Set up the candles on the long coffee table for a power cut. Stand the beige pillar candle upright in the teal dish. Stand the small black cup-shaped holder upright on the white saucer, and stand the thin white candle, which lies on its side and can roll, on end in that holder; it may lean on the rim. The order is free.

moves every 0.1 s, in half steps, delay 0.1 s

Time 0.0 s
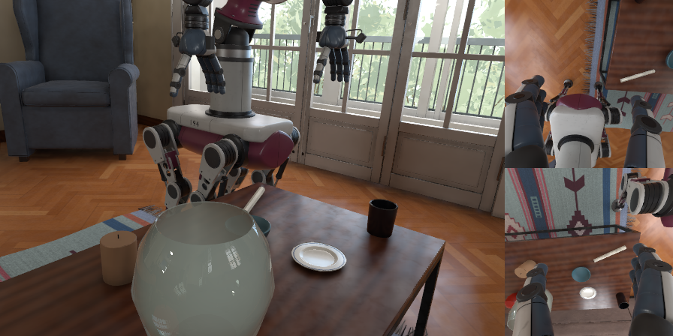C518 R465528497500600500563500577126t500425645i523574647m500574647r477574647e524417490 L560520539500600500437500423126t500576645i523426647m500426647r477426647e604416588

hold
R497502493500506500500
R496504483502516502500t500501500i500499500m500499500r500499500
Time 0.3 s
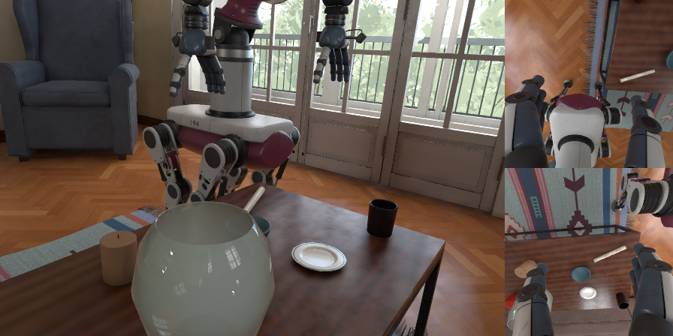C518 R465528497500600500564500577126t500425645i523574647m500574647r477574647e524417490 L560520539500600500437500423126t500576645i523426647m500426647r477426647e604416588

R491508465505530503500t500502501
R487512450507544506500t500508503i500496502m500496502r500496502
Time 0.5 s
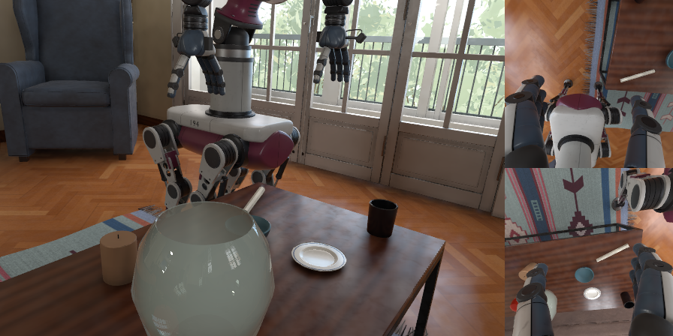C518 R465529495499600501569500572126t500425645i523573647m500573647r477573647e522416489 L560520539500600500437500423126t500576645i523426647m500426647r477426647e604416588

R483514439507554506500t500502500i500499500m500499500r500499500
R483514437509558506500t500509503i500496502m500496502r500496502
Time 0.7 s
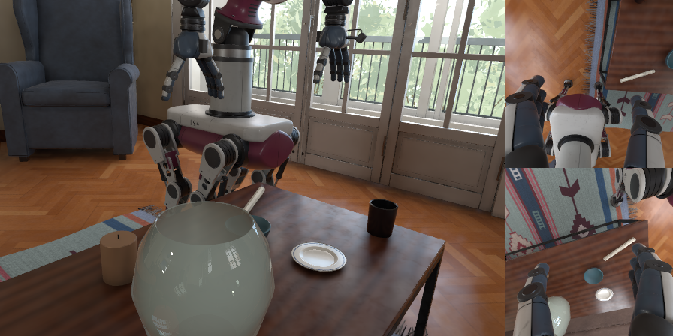C518 R463530489497600504581500559126t500428646i523572648m500572648r477572648e517412485 L560520539500600500437500423126t500576645i523426647m500426647r477426647e604416588

R483514437509558506500t500500498i500498499m500498499r500498499
R481514436509558504500t500502500i500499500m500499500r500499500e445496469
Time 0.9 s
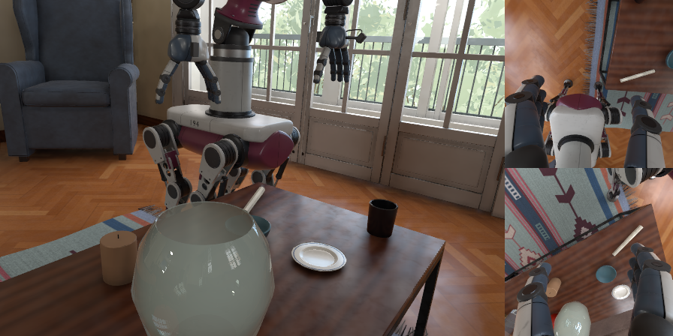C518 R461532482497600508592500540121t500431647i523570648m500570648r477570648e508408480 L560520539500600500437500423126t500576645i523426647m500426647r477426647e604416588

R481514436509558504500t500508502i500496501m500496501r500496501
R483514437510558502500t500500499i500502499m500502499r500502499
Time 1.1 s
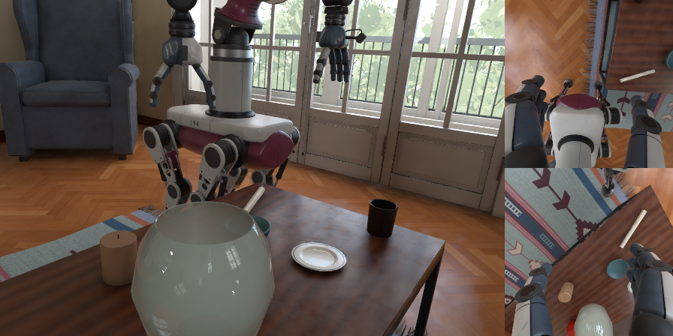C518 R459533476498599512598500520120t500432646i523569648m500569648r477569648e501407477 L560520539500600500437500423126t500576645i523426647m500426647r477426647e604416588

R481514436510558500500t500504501i500498500m500498500r500498500
R479516436510558500500t500497497i500500498m500500498r500500498
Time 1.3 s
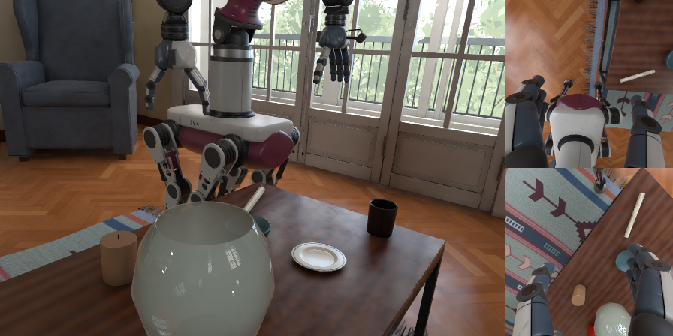C518 R457535469500599516600500499116t500435647i523568648m500568648r477568648e500411475 L560520539500600500437500423126t500576645i523426647m500426647r477426647e604416588

R481516436511558498500t500500498i500498499m500498499r500498499
R481514436509558498500t500500498i500497499m500497499r500497499
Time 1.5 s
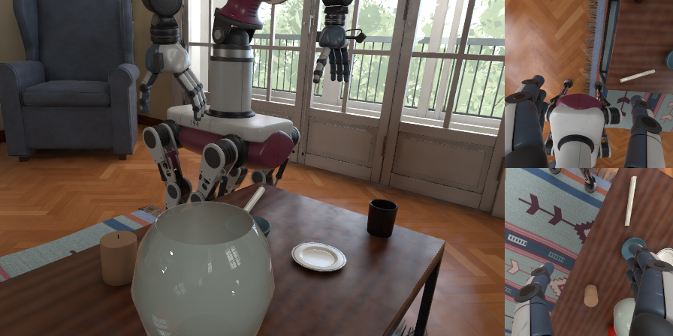C518 R455537462504598520598500478115t500434646i523567647m500567647r477567647e499417473 L560520539500600500437500423126t500576645i523426647m500426647r477426647e604416588

R481514438507558495500t500502499i500496500m500496500r500496500
R479516438507558495500t500501500i500499500m500499500r500499500
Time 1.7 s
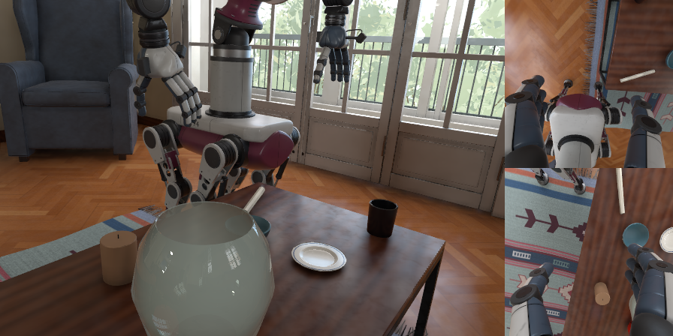C518 R453538456509597522591501459113t500435645i523565647m500565647r477565647e495422471 L560520539500600500437500423126t500576645i523426647m500426647r477426647e604416588

R479516436508558493500t500508502i500496501m500496501r500496501
R481516436506558493500t500502500i500499500m500499500r500499500e434534481
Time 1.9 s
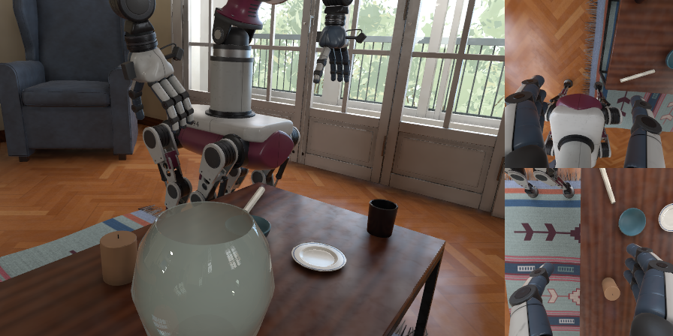C518 R451540449515596522580501440111t500435645i523564647m500564647r477564647e490427469 L560520539500600500437500423126t500576645i523426647m500426647r477426647e604416588

R481514438504558493500t500506502i500496501m500496501r500496501e432530485
R481514438504558491500t500499498i500498499m500498499r500498499e433532489
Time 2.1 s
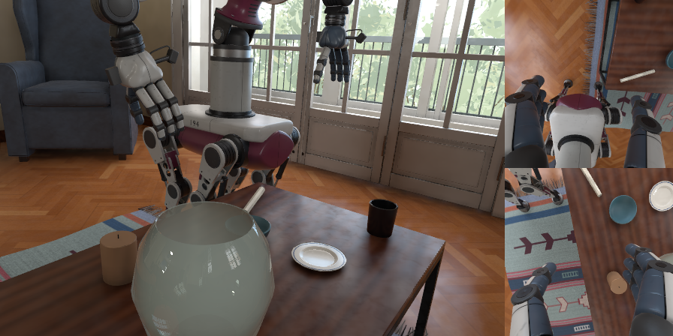C518 R449541442522595521566501425106t500439646i523562647m500562647r477562647e484431467 L560520539500600500437500423126t500576645i523426647m500426647r477426647e604416588

R481516438504558491500t500501498i500497499m500497499r500497499e432534491
R481516438502558490500t500500498i500497499m500497499r500497499
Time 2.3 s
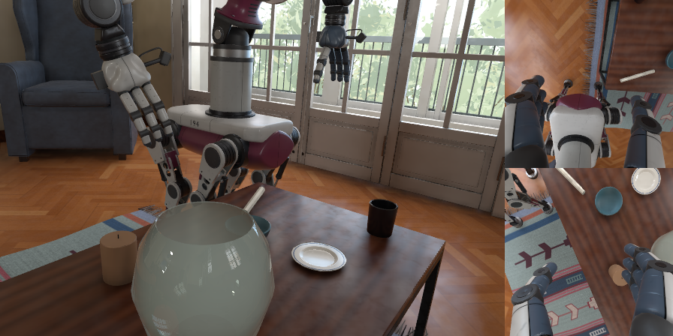C518 R447543436529594517549501413103t500440646i523560647m500560647r477560647e477435466 L560520539500600500437500423126t500576645i523426647m500426647r477426647e604416588

R481516438500558490500t500502500i500496500m500496500r500496500
R481514438500560490500t500503500i500496500m500496500r500496500
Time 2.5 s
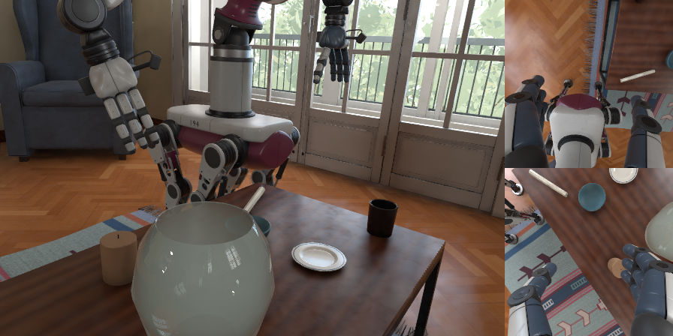C518 R445544429535593512530501405101t500440645i523559646m500559646r477558646e470438465 L560520539500600500437500423126t500576645i523426647m500426647r477426647e604416588

R481516438498560489500i500496500m500496500r500496500
R483516439498558489500t500503500i500496500m500496500r500496500
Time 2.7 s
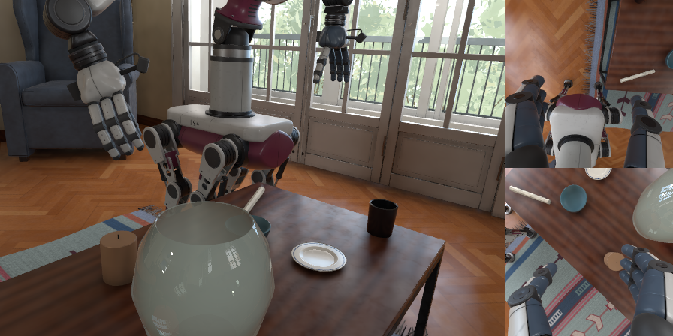C518 R443546423540591504508501400097t500441645i523556646m500556646r477556646e464442466 L560520539500600500437500423126t500576645i523426647m500426647r477426647e604416588

R482516441496558489500t500503500
R482516441496558491500t500503500i500497500m500497500r500497500
